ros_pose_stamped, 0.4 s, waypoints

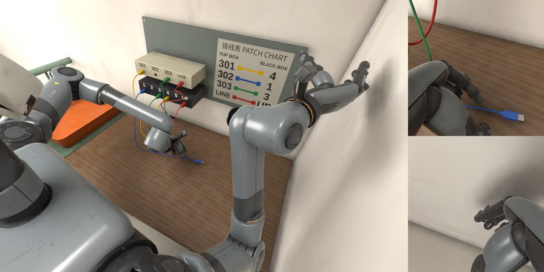R 564 -267 581, 89 37 26, 40 -91 -12, 96, tips 17 -13 122, 29 106 123, 6 107 125, -18 107 121. L 517 108 87, 30 -42 -86, -57 -80 18, 14, tips 17 -25 123, 25 -68 125, 6 -44 75, -13 -40 67. Base. Camera 81 -277 733, 61 40 -68, 58 -81 5
right_pose: {position: {x: 0.5645, y: -0.2671, z: 0.5811}, orientation: {x: -0.603, y: -0.081, z: -0.768, w: 0.200}}
right_gripper: {position: 0.0960}
right_thumb: {thumb_x: 0.0169, thumb_y: -0.0127, thumb_z: 0.1219}
right_index: {index_x: 0.0291, index_y: 0.1060, index_z: 0.1235}
right_middle: {middle_x: 0.0056, middle_y: 0.1070, middle_z: 0.1246}
right_ring: {ring_x: -0.0180, ring_y: 0.1068, ring_z: 0.1211}
left_pose: {position: {x: 0.5175, y: 0.1082, z: 0.0874}, orientation: {x: 0.924, y: -0.273, z: 0.211, w: 0.162}}
left_gripper: {position: 0.0143}
left_thumb: {thumb_x: 0.0167, thumb_y: -0.0251, thumb_z: 0.1234}
left_index: {index_x: 0.0254, index_y: -0.0680, index_z: 0.1250}
left_middle: {middle_x: 0.0056, middle_y: -0.0437, middle_z: 0.0749}
left_ring: {ring_x: -0.0131, ring_y: -0.0405, ring_z: 0.0670}
base: {forward: 0.0000, left: 0.0000, turn_left: 0.000}

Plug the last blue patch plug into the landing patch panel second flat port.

right_pose: {position: {x: 0.5641, y: -0.2671, z: 0.5815}, orientation: {x: -0.603, y: -0.081, z: -0.768, w: 0.200}}
right_thumb: {thumb_x: 0.0168, thumb_y: -0.0127, thumb_z: 0.1219}
left_pose: {position: {x: 0.5474, y: 0.1045, z: 0.0640}, orientation: {x: 0.918, y: -0.293, z: 0.207, w: 0.167}}
left_thumb: {thumb_x: 0.0167, thumb_y: -0.0248, thumb_z: 0.1234}
left_index: {index_x: 0.0258, index_y: -0.0680, index_z: 0.1250}
left_middle: {middle_x: 0.0056, middle_y: -0.0439, middle_z: 0.0748}
left_ring: {ring_x: -0.0131, ring_y: -0.0404, ring_z: 0.0671}
base: {forward: 0.0001, left: 0.0000, turn_left: 0.000}
